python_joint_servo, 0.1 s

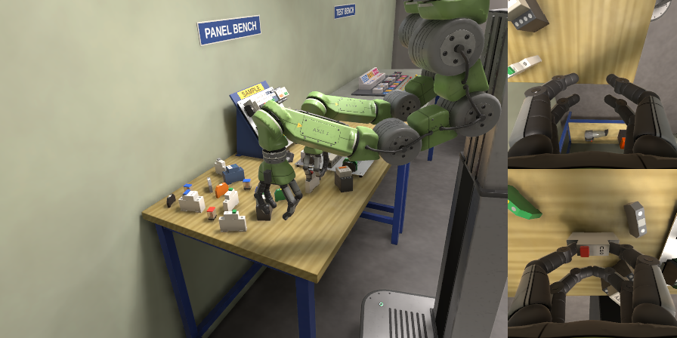R joints -28 -32 79 58 132 132 -94, 401 -25 69, 0 0 -100, -27 -96 0, 37, tips 19 -25 146, 18 28 146, -18 4 138, -18 -5 138. L joints 18 -26 83 55 60 -148 27, 447 319 130, 0 0 -100, -97 26 0, 40, tips 18 28 147, 18 -28 146, -18 -28 146, -18 28 146. Torso joints 805. Base. Camera 218 1046 614, 33 -84 -42, -94 -32 -10
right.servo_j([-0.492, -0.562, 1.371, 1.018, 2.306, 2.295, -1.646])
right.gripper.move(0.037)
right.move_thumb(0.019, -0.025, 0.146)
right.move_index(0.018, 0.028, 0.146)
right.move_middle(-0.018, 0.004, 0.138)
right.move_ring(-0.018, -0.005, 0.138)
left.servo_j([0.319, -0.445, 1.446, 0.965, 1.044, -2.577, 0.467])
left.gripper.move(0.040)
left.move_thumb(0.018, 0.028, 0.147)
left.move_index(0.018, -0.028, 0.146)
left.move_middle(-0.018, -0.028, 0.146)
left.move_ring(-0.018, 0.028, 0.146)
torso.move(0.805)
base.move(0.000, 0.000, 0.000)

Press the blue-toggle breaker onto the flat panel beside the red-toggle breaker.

right.servo_j([-0.491, -0.586, 1.470, 0.995, 2.241, 2.389, -1.712])
right.gripper.move(0.023)
right.move_thumb(0.018, 0.019, 0.119)
right.move_index(0.018, -0.032, 0.103)
right.move_middle(-0.018, -0.030, 0.112)
right.move_ring(-0.018, 0.030, 0.112)
left.servo_j([0.319, -0.447, 1.446, 0.966, 1.044, -2.577, 0.467])
left.gripper.move(0.041)
left.move_index(0.018, -0.029, 0.146)
left.move_middle(-0.018, -0.029, 0.146)
left.move_ring(-0.018, 0.029, 0.146)
